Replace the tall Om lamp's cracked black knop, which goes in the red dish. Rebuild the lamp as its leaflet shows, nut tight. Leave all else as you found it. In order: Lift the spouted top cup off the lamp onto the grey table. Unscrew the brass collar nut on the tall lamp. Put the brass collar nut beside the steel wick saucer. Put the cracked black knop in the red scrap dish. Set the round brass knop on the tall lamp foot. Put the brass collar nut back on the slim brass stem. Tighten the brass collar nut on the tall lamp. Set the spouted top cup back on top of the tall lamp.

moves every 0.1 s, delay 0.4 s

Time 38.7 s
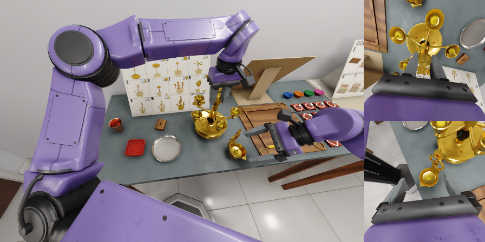C552 R561599301436577510516500599094e633563221 L535579340500600500402500480033e455527314 E518552

L501498501500426500500
L501498501500425500500
L500498501500425500500
L500498501500425500500
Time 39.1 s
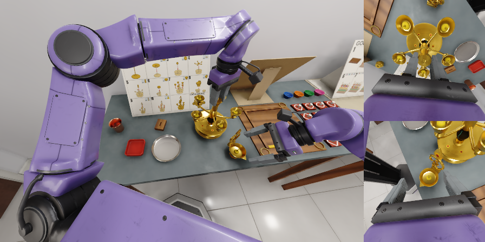C552 R561599301436577510516500599094e633563221 L535579340500600500423500436033e455527314 E518552

L500498501500424500500
L500498501500424500500
L500498501500424500500e502494494
L500498501500425500500
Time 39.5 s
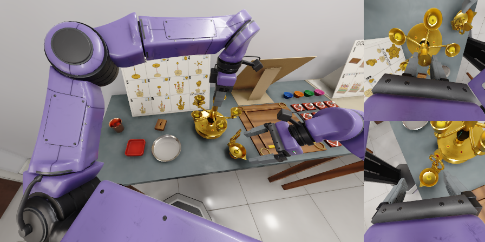C552 R561599301436577510516500599094e633563221 L535579340500600500505500400033e456525313 E518552

L500498501500425500500
L500498501500425500500
L500498501500424500500
L500498501500424500500
